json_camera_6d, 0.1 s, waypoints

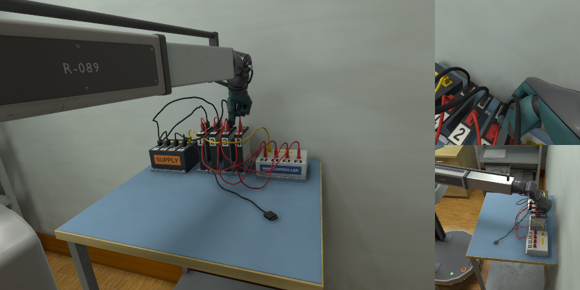R 53 -80 925, -12 95 30, 31 -25 92, 4, tips 16 30 122, 15 66 123, 7 33 79, -9 29 72, -17 31 64. Base. Camera 386, -9 -95 -31
{"arm": {"position": [0.053, -0.080, 0.925], "rotation": [-0.942, -0.205, 0.264, 0.311, -0.247, 0.918], "gripper": 0.004, "thumb": [0.016, 0.030, 0.122], "index": [0.015, 0.066, 0.123], "middle": [0.007, 0.033, 0.079], "ring": [-0.009, 0.029, 0.072], "little": [-0.017, 0.031, 0.064]}, "base": [0.000, 0.000, 0.000]}

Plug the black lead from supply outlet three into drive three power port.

{"arm": {"position": [0.053, -0.084, 0.924], "rotation": [-0.944, -0.199, 0.264, 0.310, -0.254, 0.916], "gripper": 0.009, "thumb": [0.015, 0.026, 0.122], "index": [0.015, 0.068, 0.123], "middle": [0.007, 0.034, 0.081], "ring": [-0.009, 0.030, 0.073], "little": [-0.017, 0.032, 0.069]}, "base": [0.000, 0.000, 0.000]}
